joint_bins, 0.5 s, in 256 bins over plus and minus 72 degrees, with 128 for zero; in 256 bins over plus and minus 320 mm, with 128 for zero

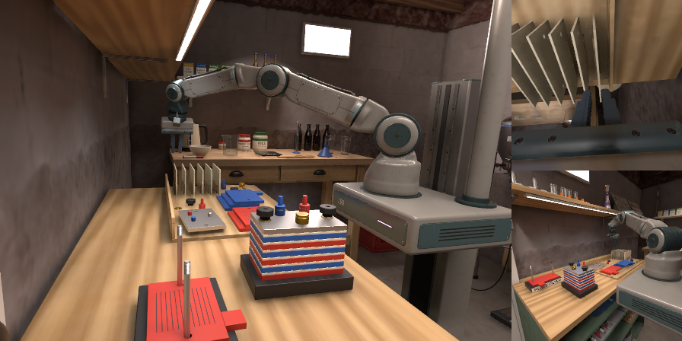R joints 36 63 -3 39 -14 66 -123, 627 -499 1038, 1 -34 -94, 100 2 1, 15. Torso joints 590. Base. Camera 680 756 1180, -28 -95 -17, -96 27 4

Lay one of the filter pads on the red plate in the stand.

117 128 112 149 113 98 149 34 128 128 128 128
